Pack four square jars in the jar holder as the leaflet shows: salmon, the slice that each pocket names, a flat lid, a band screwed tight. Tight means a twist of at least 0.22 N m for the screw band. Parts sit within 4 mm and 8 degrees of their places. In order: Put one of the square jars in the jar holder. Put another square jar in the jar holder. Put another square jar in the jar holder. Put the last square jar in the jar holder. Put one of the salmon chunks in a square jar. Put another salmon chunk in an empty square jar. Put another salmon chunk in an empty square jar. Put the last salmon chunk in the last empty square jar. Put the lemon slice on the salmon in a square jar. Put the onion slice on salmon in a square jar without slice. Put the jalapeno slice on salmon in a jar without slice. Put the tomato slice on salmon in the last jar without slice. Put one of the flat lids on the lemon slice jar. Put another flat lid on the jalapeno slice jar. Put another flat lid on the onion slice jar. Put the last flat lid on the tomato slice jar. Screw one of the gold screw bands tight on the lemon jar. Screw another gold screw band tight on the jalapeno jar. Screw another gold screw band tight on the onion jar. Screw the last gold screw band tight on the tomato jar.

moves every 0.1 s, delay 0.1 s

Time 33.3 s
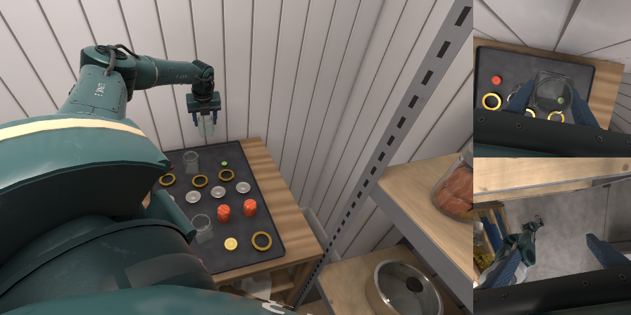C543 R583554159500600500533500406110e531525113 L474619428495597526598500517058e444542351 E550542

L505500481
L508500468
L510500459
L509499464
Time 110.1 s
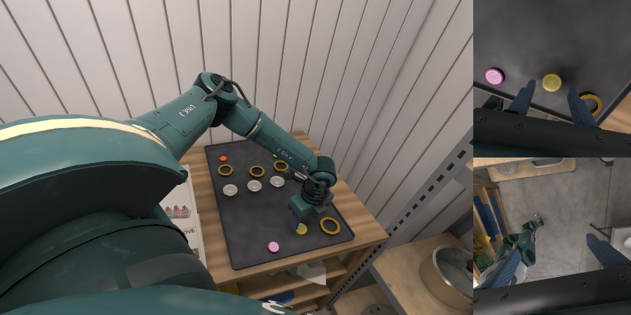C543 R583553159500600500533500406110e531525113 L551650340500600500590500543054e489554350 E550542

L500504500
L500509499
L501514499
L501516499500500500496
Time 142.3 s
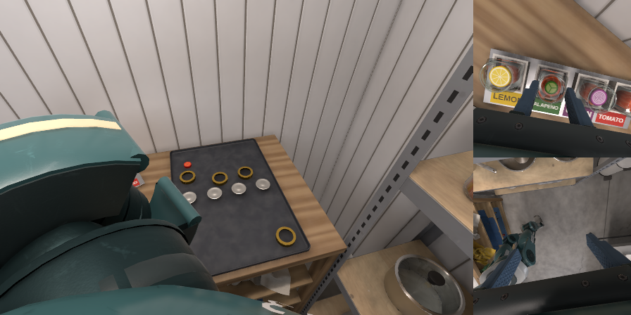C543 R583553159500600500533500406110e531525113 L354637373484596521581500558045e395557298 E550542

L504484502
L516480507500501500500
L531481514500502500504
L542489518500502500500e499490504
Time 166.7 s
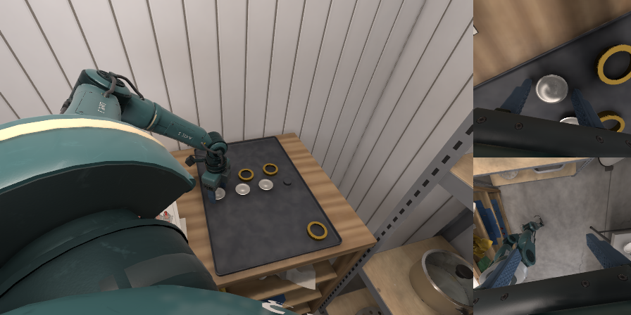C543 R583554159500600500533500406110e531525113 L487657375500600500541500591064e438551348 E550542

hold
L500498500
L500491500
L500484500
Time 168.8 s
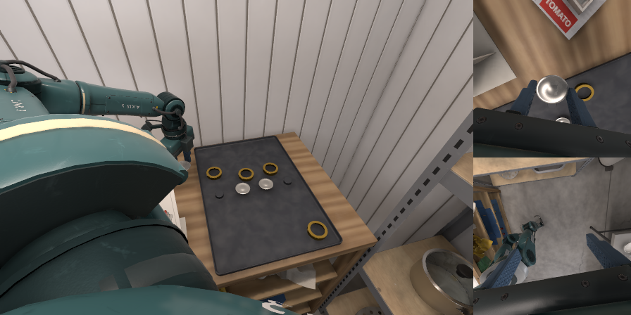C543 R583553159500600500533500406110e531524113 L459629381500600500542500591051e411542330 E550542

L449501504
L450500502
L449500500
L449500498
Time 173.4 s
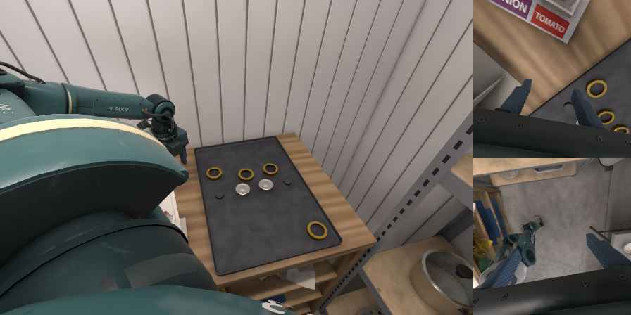C543 R583554159500600500533500406110e531525113 L456629378500600500567500574068e410541328 E550542

L551500502500506500500
L552501502500506500500
L551504502500506500500
L550507502500506499500
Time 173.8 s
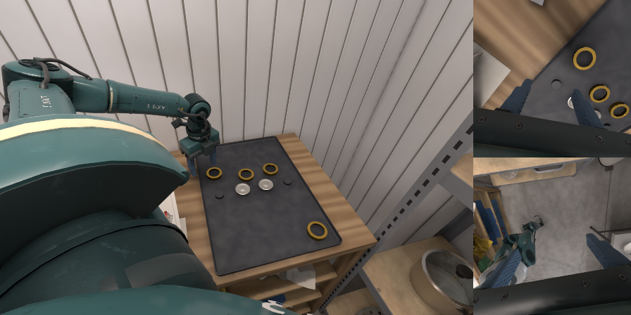C543 R583554159500600500533500406110e531525113 L479629379500600500574500567068e422544340 E550542

L548513503500506499500e540507522
L545521502500505500500e543505520
L536529502500504500500e540510515
L525535501501503500500
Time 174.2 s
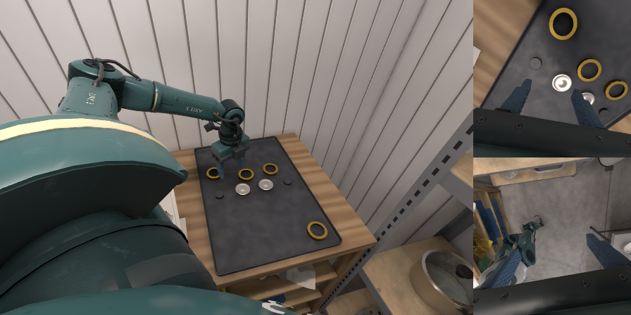C543 R583554159500600500533500406110e531525113 L501636379500600500579500561068e440547349 E550542

L513531500501502500500
L505521500
L501510500
L499502500500500499500
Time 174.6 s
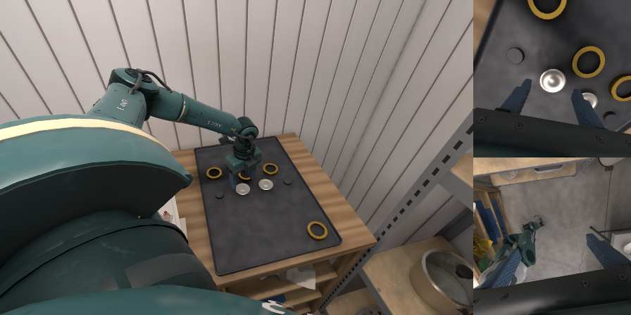C543 R583554159500600500533500406110e531525113 L508648379499600500581500558068e451553352 E550542

hold
L500500500
L501502500
L501508500
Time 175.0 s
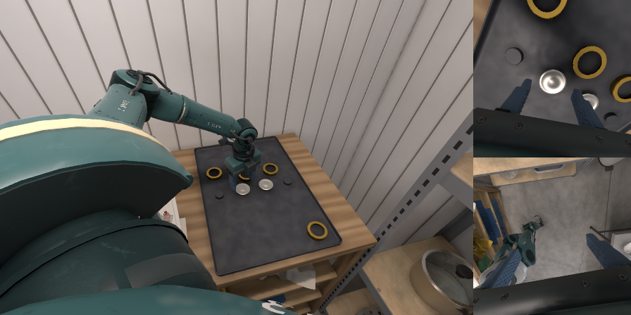C543 R583554159500600500533500406110e531525113 L508649379500600500581500558068e451553352 E550542

L501515500
L500518500
L500515500
L500509500
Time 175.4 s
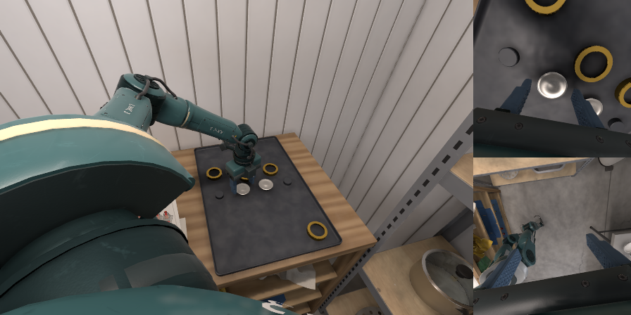C543 R583554159500600500533500406110e531525113 L508655379500600500581500558068e453555352 E550542

hold
hold
L499500500500500500481
hold
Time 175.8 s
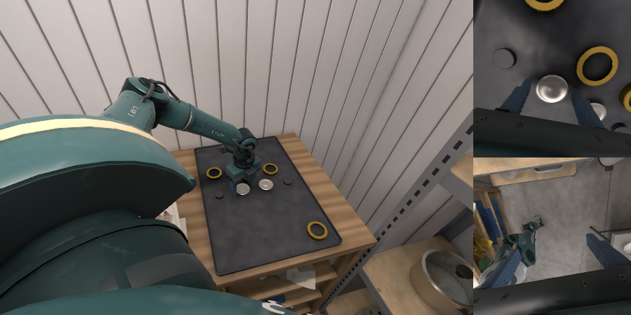C543 R583554159500600500533500406110e531525113 L508657379500600500581500558068e454557352 E550542

L500500500
hold
L500498500
L500491500
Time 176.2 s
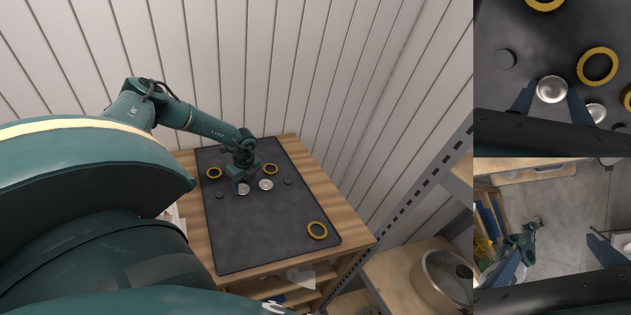C543 R583554159500600500533500406110e531525113 L508657379500600500581500558051e454557352 E550542

L500484500500500500497
L501481500
L500482500
L500489500
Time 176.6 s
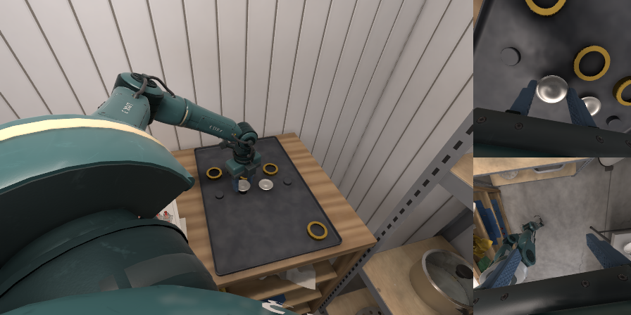C543 R583554159500600500533500406110e531525113 L508651379500600500581500558051e452554352 E550542

hold
hold
hold
hold
L499492500
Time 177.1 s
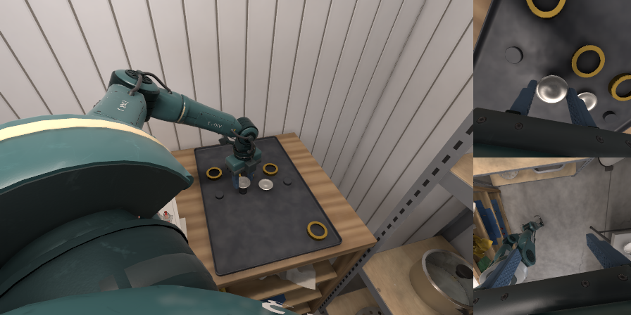C543 R583554159500600500533500406110e531525113 L508648379500600500581500558051e451553352 E550542

L496483500
L488473501
L478467501
L466469503
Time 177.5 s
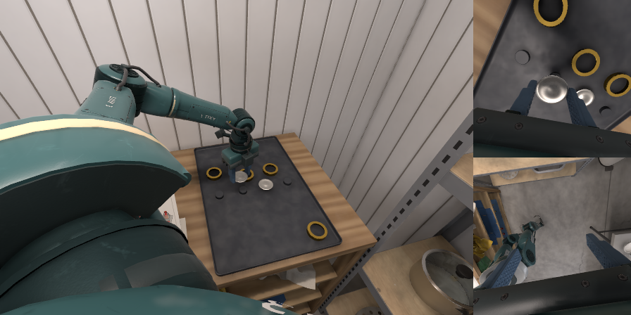C543 R583554159500600500533500406110e531525113 L504639380500600500581500558051e446550351 E550542

L457478503
L452486504
L451492504
L450497504
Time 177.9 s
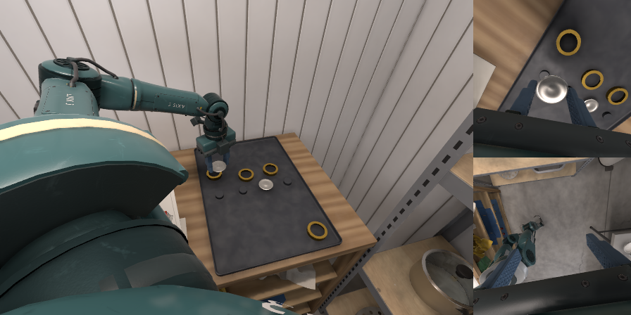C543 R583554159500600500533500406110e531525113 L485630382500600500581499558051e429545344 E550542

L449499504
L449500504
L449500504
Re500500500 L448500505e480499481
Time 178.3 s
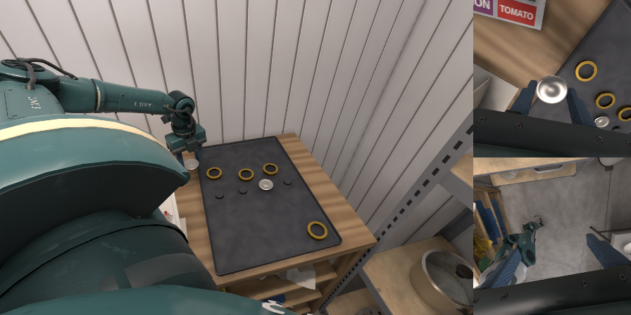C543 R583554159500600500533500406110e531525113 L465629384500600500582499558051e417543335 E550542

L449500505
L450500504
L449500504
L449500505
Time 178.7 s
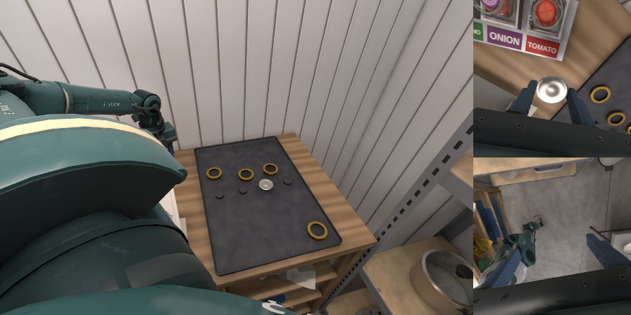C543 R583554159500600500533500406110e531525113 L442629386500600500582500558051e408541327 E550542

L449501504
L450501504e494503493
Re501502499 L450502504e496505495
L451504504e500504500
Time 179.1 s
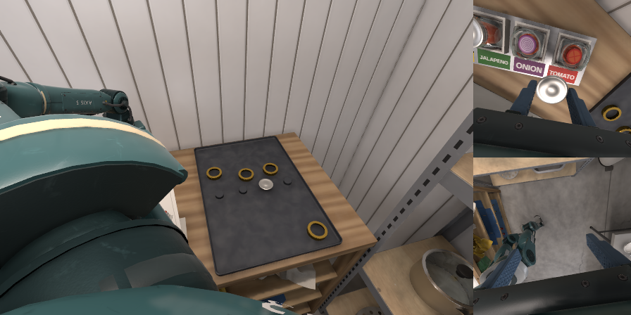C543 R583553159500600500533500406110e531525113 L417629389500600500582500558051e405540322 E550542

Re499497501 L456507504e503505504
L468509503
L482508502
L492505501
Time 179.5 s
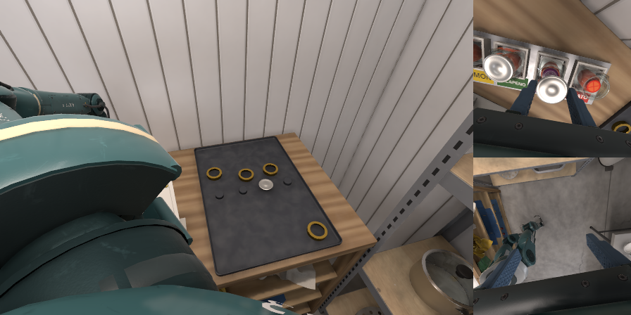C543 R583554159500600500533500406110e531525113 L401633390500600500582499558051e406543323 E550542

hold
hold
hold
hold
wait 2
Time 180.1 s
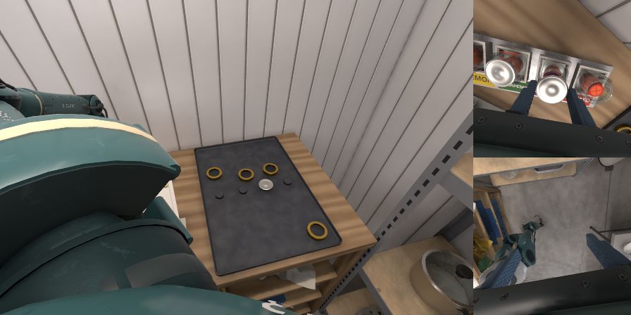C543 R583554159500600500533500406110e531525113 L399634391500600501581500558051e406544324 E550542

L501501500
hold
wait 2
L500505500499500500500
L500509500
